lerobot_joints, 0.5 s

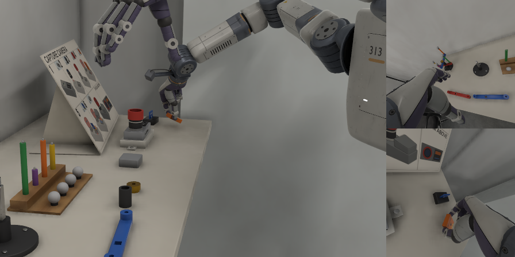R joints 43 110 -78 91 60 -60 89, 237 -779 46, -18 -3 -98, 2 -100 2, 19, tips 15 23 124, 15 69 126, 6 44 65, -9 40 59, -21 40 53. L joints 111 8 -84 73 -106 89 -116, 624 -37 346, 0 0 -100, -100 0 0, 96, tips 15 12 123, 21 -106 124, 4 -106 125, -13 -107 122, -28 -104 102. Torso joints 678. Camera 889 675 447, -43 -86 -27, -90 44 4
{"right_j1.pos": 43.3, "right_j2.pos": 109.9, "right_j3.pos": -77.8, "right_j4.pos": 91.3, "right_j5.pos": 59.7, "right_j6.pos": -60.1, "right_j7.pos": 88.8, "right_grip.pos": 20, "right_thumb_x.pos": 14.9, "right_thumb_y.pos": 22.6, "right_thumb_z.pos": 124.3, "right_index_x.pos": 14.5, "right_index_y.pos": 69.4, "right_index_z.pos": 125.7, "right_middle_x.pos": 6.5, "right_middle_y.pos": 43.8, "right_middle_z.pos": 65.4, "right_ring_x.pos": -9.5, "right_ring_y.pos": 40.4, "right_ring_z.pos": 58.8, "right_little_x.pos": -21.0, "right_little_y.pos": 40.2, "right_little_z.pos": 53.0, "left_j1.pos": 111.2, "left_j2.pos": 8.5, "left_j3.pos": -83.7, "left_j4.pos": 72.7, "left_j5.pos": -106.0, "left_j6.pos": 89.0, "left_j7.pos": -116.4, "left_grip.pos": 100, "left_thumb_x.pos": 15.0, "left_thumb_y.pos": 12.0, "left_thumb_z.pos": 123.1, "left_index_x.pos": 21.1, "left_index_y.pos": -105.6, "left_index_z.pos": 124.2, "left_middle_x.pos": 4.0, "left_middle_y.pos": -106.2, "left_middle_z.pos": 125.3, "left_ring_x.pos": -12.6, "left_ring_y.pos": -106.9, "left_ring_z.pos": 121.5, "left_little_x.pos": -28.2, "left_little_y.pos": -104.4, "left_little_z.pos": 102.2, "t1.pos": 678.4}

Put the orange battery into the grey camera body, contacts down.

{"right_j1.pos": 66.7, "right_j2.pos": 122.1, "right_j3.pos": -103.4, "right_j4.pos": 103.6, "right_j5.pos": 30.0, "right_j6.pos": -28.6, "right_j7.pos": 133.3, "right_grip.pos": 4, "right_thumb_x.pos": 16.0, "right_thumb_y.pos": 37.9, "right_thumb_z.pos": 121.3, "right_index_x.pos": 17.2, "right_index_y.pos": 54.0, "right_index_z.pos": 121.8, "right_middle_x.pos": 6.5, "right_middle_y.pos": 44.8, "right_middle_z.pos": 62.7, "right_ring_x.pos": -10.4, "right_ring_y.pos": 41.5, "right_ring_z.pos": 56.8, "right_little_x.pos": -21.0, "right_little_y.pos": 41.2, "right_little_z.pos": 52.0, "left_j1.pos": 111.3, "left_j2.pos": 8.4, "left_j3.pos": -83.7, "left_j4.pos": 72.7, "left_j5.pos": -106.0, "left_j6.pos": 89.1, "left_j7.pos": -116.4, "left_grip.pos": 100, "left_thumb_x.pos": 15.0, "left_thumb_y.pos": 12.0, "left_thumb_z.pos": 123.1, "left_index_x.pos": 21.1, "left_index_y.pos": -105.6, "left_index_z.pos": 124.2, "left_middle_x.pos": 4.0, "left_middle_y.pos": -106.2, "left_middle_z.pos": 125.3, "left_ring_x.pos": -12.6, "left_ring_y.pos": -106.9, "left_ring_z.pos": 121.5, "left_little_x.pos": -28.2, "left_little_y.pos": -104.4, "left_little_z.pos": 102.2, "t1.pos": 678.3}
